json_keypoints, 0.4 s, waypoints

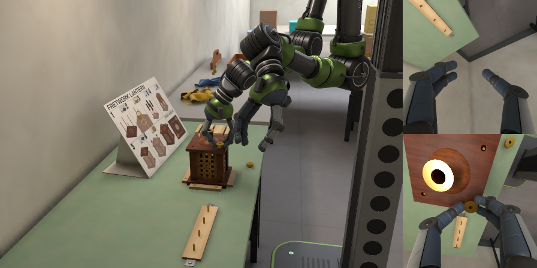R 413 205 939, 0 -1 -100, -95 -30 1, 18, tips 0 -18 145, 12 17 146, -12 18 146. L 272 558 1105, 25 43 -87, -78 62 9, 46, tips 0 32 146, 12 -31 146, -12 -31 147. Base. Camera 198 1335 1441, 22 -90 -38, -97 -23 -3
{"right": {"points": [413.6, 206.4, 1058.7, 431.6, 211.0, 938.6, 395.0, 199.4, 938.8], "thumb": [0.0, -18.0, 144.5], "index": [11.5, 16.7, 145.6], "middle": [-11.5, 18.2, 146.1]}, "left": {"points": [242.3, 506.1, 1209.1, 246.5, 578.5, 1108.0, 297.5, 537.9, 1102.2], "thumb": [0.0, 31.7, 145.6], "index": [11.5, -31.1, 146.2], "middle": [-11.5, -30.8, 146.6]}, "base": [0.0, 0.0, 0.000]}

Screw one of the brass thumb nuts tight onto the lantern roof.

{"right": {"points": [404.4, 211.2, 1056.5, 420.7, 196.2, 938.1, 405.1, 211.4, 936.0], "thumb": [0.0, -12.6, 143.7], "index": [11.5, 14.5, 145.6], "middle": [-11.5, 14.9, 145.0]}, "left": {"points": [241.9, 507.1, 1208.8, 246.4, 579.4, 1107.6, 297.5, 538.3, 1101.9], "thumb": [0.0, 31.6, 145.7], "index": [11.5, -30.5, 146.1], "middle": [-11.5, -30.7, 146.5]}, "base": [0.7, 0.5, 0.000]}
